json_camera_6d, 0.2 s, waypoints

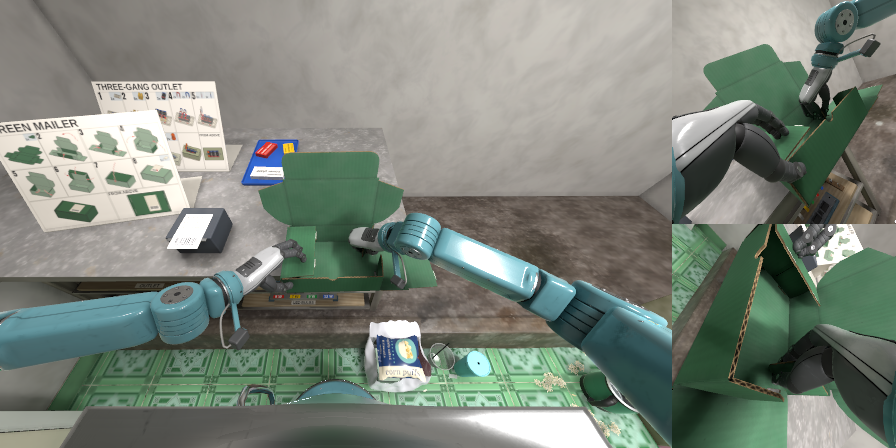R 79 72 620, 14 38 91, -89 -36 29, 0, tips 14 39 124, 20 51 125, 4 52 125. L -97 110 515, 44 33 84, -41 90 -14, 53, tips 18 -16 125, 21 -81 125, 4 -87 125. Base. Head 0 50. Camera 1392, 0 -64 -77
{"right": {"position": [0.079, 0.072, 0.620], "rotation": [-0.442, 0.850, -0.287, -0.886, -0.363, 0.288], "gripper": 0.000, "thumb": [0.014, 0.039, 0.124], "index": [0.020, 0.051, 0.125], "middle": [0.004, 0.052, 0.125]}, "left": {"position": [-0.097, 0.110, 0.515], "rotation": [0.801, 0.284, -0.528, -0.411, 0.901, -0.140], "gripper": 0.053, "thumb": [0.018, -0.016, 0.125], "index": [0.021, -0.081, 0.125], "middle": [0.004, -0.087, 0.125]}, "base": [0.000, 0.000, 0.000], "head": [0.000, 0.879]}

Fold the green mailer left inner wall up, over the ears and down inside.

{"right": {"position": [0.082, 0.081, 0.629], "rotation": [-0.440, 0.846, -0.300, -0.885, -0.353, 0.302], "gripper": 0.000, "thumb": [0.019, 0.071, 0.109], "index": [0.019, 0.031, 0.115], "middle": [0.005, 0.041, 0.120]}, "left": {"position": [-0.108, 0.120, 0.509], "rotation": [0.781, 0.455, -0.427, -0.548, 0.828, -0.119], "gripper": 0.053, "thumb": [0.015, -0.015, 0.124], "index": [0.021, -0.082, 0.125], "middle": [0.004, -0.081, 0.125]}, "base": [0.000, 0.000, 0.000], "head": [0.001, 0.879]}
